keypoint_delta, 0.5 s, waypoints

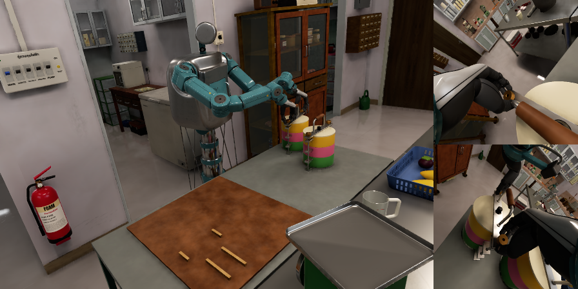R 333 513 1472, -2 100 8, 90 -2 44, 23, tips 15 27 124, 24 65 125, 6 64 125. L 450 512 1635, 0 100 0, -90 0 -44, 22, tips 15 -27 124, 24 -64 125, 6 -65 125. Base. Camera 714, -4 38 92, 99 11 0

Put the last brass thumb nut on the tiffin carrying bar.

R498500509498500479508501483t500498500i500504500m500504500 L499500500495500496506500502t500502500i500495500m500497500
